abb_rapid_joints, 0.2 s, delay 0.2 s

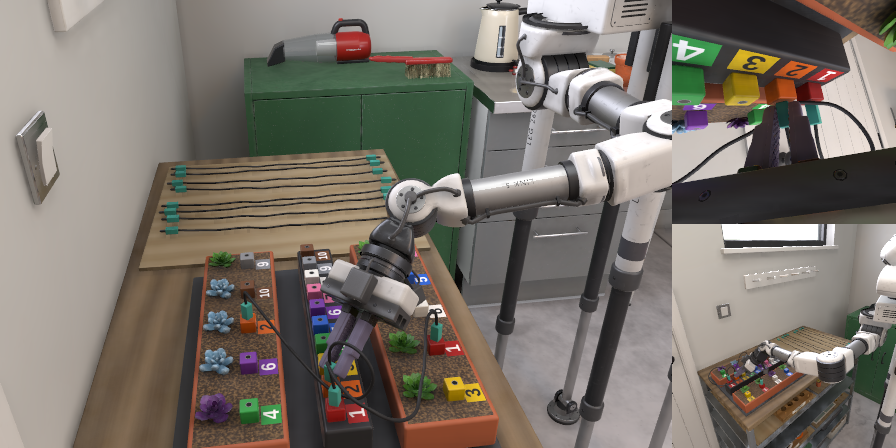R joints -83 92 100 105 139 55 107, 807 346 93, 65 41 -64, -52 85 1, 11. Torso joints 675. Base. Camera 1015 884 609, -32 -81 -48, -93 37 -1
MoveAbsJ [-82.9,92.0,100.3,104.6,139.3,55.4,107.4], vmax, fine, tool0;
g_MoveTo 10.7;
Set_torso [675.5];
Set_base [0.0,0.0,0.0];

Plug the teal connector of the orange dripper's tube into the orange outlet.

MoveAbsJ [-82.8,92.1,100.2,104.6,139.0,55.6,107.5], vmax, fine, tool0;
g_MoveTo 23.7;
Set_torso [676.4];
